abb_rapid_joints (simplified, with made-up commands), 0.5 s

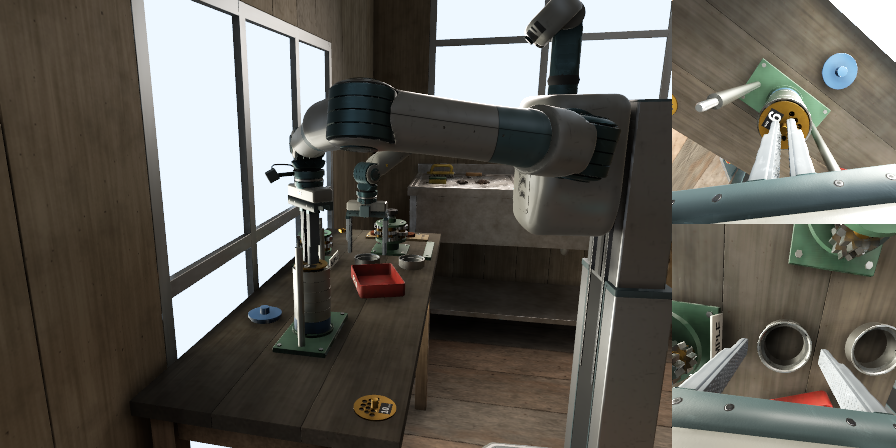R joints 97 61 -122 109 -95 65 -36, 534 -391 855, 0 0 -100, -100 8 0, 106. L joints 101 32 -105 102 -83 79 -71, 602 145 989, 0 0 -100, 65 -76 0, 11. Torso joints 732. Base. Camera 353 1205 1323, 17 -96 -23, -98 -17 -1
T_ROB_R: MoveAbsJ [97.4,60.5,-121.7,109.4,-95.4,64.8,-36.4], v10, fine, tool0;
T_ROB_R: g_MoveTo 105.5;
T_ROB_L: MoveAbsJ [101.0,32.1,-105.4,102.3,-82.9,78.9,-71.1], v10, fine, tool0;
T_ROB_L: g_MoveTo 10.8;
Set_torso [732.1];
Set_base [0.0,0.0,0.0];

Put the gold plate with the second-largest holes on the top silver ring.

T_ROB_R: MoveAbsJ [93.7,59.4,-122.0,107.7,-97.8,61.9,-35.7], v80, fine, tool0;
T_ROB_L: MoveAbsJ [99.9,31.9,-105.8,102.3,-84.1,78.1,-70.7], v30, fine, tool0;
T_ROB_L: g_MoveTo 0.3;
Set_base [-0.2,-0.1,0.0];
